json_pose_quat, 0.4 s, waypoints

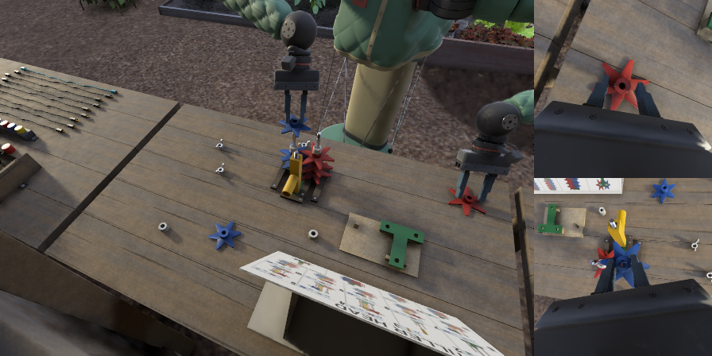R 737 164 206, 43 35 -83, 63 -78 0, 27. L 493 605 26, 47 30 -83, 53 -84 0, 47. Camera 1178 544 698, -40 -47 -79, -71 70 -6
{"right": {"position": [0.737, 0.164, 0.206], "rotation": [0.097, -0.902, -0.321, -0.274], "gripper": 0.027}, "left": {"position": [0.493, 0.605, 0.026], "rotation": [0.080, -0.919, -0.267, -0.280], "gripper": 0.047}}

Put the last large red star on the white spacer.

{"right": {"position": [0.737, 0.164, 0.195], "gripper": 0.001}, "left": {"position": [0.494, 0.605, 0.023], "rotation": [0.081, -0.919, -0.266, -0.281], "gripper": 0.007}}
